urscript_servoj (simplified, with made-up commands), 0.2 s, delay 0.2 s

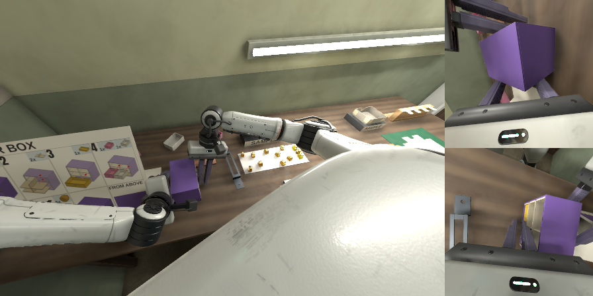R joints 47 40 -57 98 -100 88 66, 409 -132 27, -18 33 -93, 34 91 26, 12. L joints 92 7 -130 116 -158 69 30, 454 -24 50, 68 -24 -69, -65 24 -72, 70. Torso joints 387. Base. Camera 135 -42 552, 54 -36 -76, -55 -84 0
right: servoj([0.8183, 0.6916, -1.0027, 1.7059, -1.7507, 1.5386, 1.1509])
right: rq_move(231)
left: servoj([1.6131, 0.1280, -2.2647, 2.0319, -2.7583, 1.1956, 0.5204])
left: rq_move(115)
set_torso([0.387])
set_base([0.000, 0.000, 0.0000])

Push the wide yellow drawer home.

right: servoj([0.8597, 0.7578, -0.9821, 1.7042, -1.7552, 1.5864, 1.2082])
right: rq_move(230)
left: servoj([1.6123, 0.1237, -2.2625, 2.0286, -2.7550, 1.1941, 0.5183])
left: rq_move(116)
set_base([0.000, 0.000, -0.0003])
